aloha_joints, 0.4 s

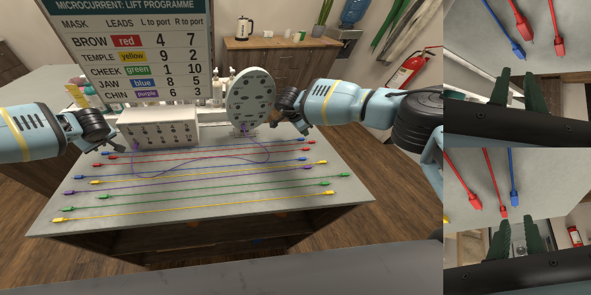R joints 116 32 -118 68 -111 88 -59, 625 -406 59, 10 -63 -77, 99 15 0, 21. L joints 119 46 -119 87 56 -73 105, 618 428 57, 38 51 -77, -79 61 0, 21. Torso joints 456. Base. Camera 163 -8 486, 68 -7 -73, -10 -100 0
[2.083, 0.810, -2.083, 1.526, 0.979, -1.279, 1.833, 0.19, 2.026, 0.552, -2.060, 1.180, -1.939, 1.527, -1.026, 0.19, 0.456, 0.000, 0.000, 0.000]

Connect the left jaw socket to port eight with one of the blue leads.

[2.054, 0.802, -2.081, 1.496, 0.968, -1.256, 1.835, 0.31, 2.025, 0.551, -2.060, 1.179, -1.939, 1.527, -1.026, 0.19, 0.456, 0.000, 0.000, 0.000]
